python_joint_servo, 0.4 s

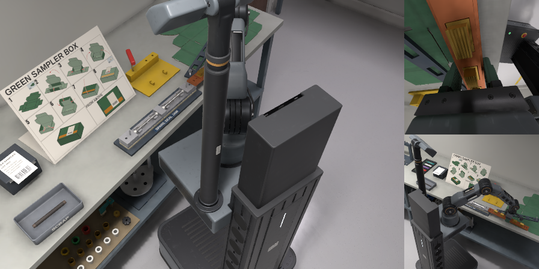R joints 36 49 86 5 51 -148, 476 -282 31, -5 12 -99, -95 -32 1, 44. Torso joints 490. Base. Camera -544 569 1168, 50 -38 -77, -59 -81 2
arm.servo_j([0.621, 0.856, 1.506, 0.088, 0.888, -2.579])
arm.gripper.move(0.044)
torso.move(0.490)
base.move(0.000, 0.000, 0.000)

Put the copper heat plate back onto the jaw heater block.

arm.servo_j([0.614, 0.788, 1.543, 0.062, 0.885, -2.554])
arm.gripper.move(0.034)
